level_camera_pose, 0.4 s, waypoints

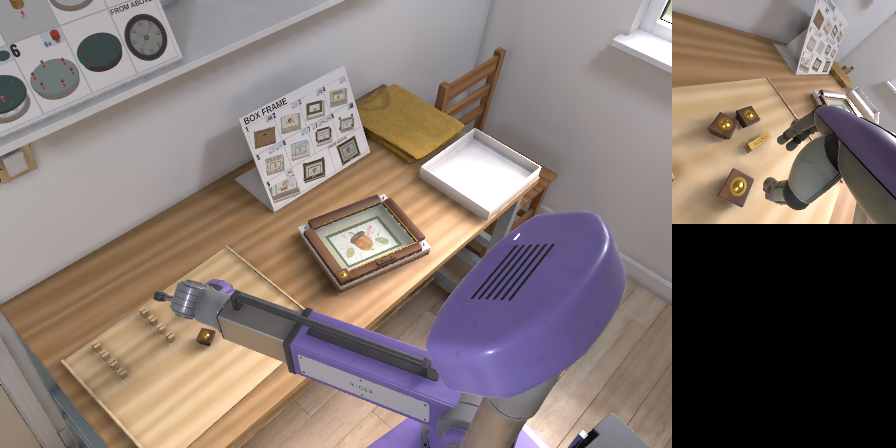R -213 1288 892, 1 100 1, 32 -1 95, 46, tips 15 17 122, 23 78 123, 6 78 123, -8 31 78, -19 32 70. Base. Camera 1390, 5 73 68, 100 -6 0
R447822473501600501532499595046t500500500i500500500m500500500r500500500l500500500 B500500500

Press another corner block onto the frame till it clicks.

R440830467500600500525500597047
